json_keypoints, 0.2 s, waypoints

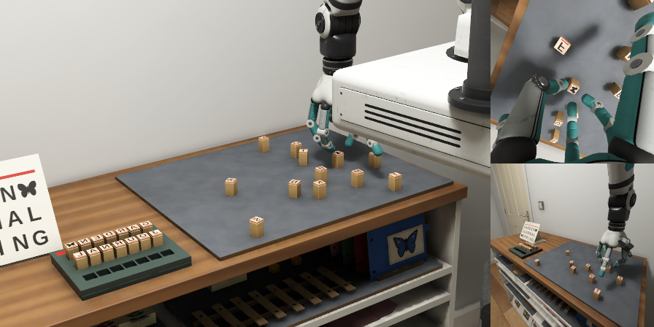R 547 -155 911, 0 0 -100, 34 94 0, 34, tips 0 -25 147, 113 -37 129, 15 20 146, -15 20 147, -113 -37 129. Base. Camera -535 853 1444, 76 -54 -36, -59 -80 -4
{"arm": {"points": [547.3, -154.9, 1030.8, 538.0, -180.1, 910.8, 556.4, -129.7, 910.8], "thumb": [0.0, -24.8, 146.9], "index": [113.0, -36.5, 129.0], "middle": [14.6, 20.3, 146.3], "ring": [-14.8, 19.9, 146.5], "little": [-112.8, -36.7, 128.9]}, "base": [0.0, 0.0, 0.000]}

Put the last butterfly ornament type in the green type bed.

{"arm": {"points": [546.2, -155.1, 1021.5, 538.2, -177.5, 901.5, 553.9, -132.7, 901.5], "thumb": [0.0, -19.8, 146.9], "index": [113.0, -36.8, 129.3], "middle": [12.6, 17.3, 146.3], "ring": [-12.3, 17.0, 146.5], "little": [-112.3, -36.9, 129.3]}}
